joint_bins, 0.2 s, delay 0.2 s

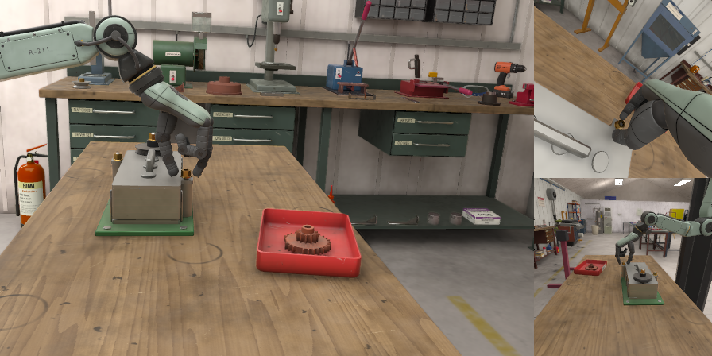R joints 63 4 100 -8 -67 12, 315 -471 105, -1 0 -100, 27 -96 0, 13, tips 20 34 149, 20 79 150, 8 53 88, -13 48 80. Torso joints 834. Base. Camera -639 -775 364, 95 15 -26, 17 -98 6

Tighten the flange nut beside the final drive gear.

140 133 122 163 120 69 28 128 128 128 128 128 128 128 128 128 128 128 128 128 128 128 128
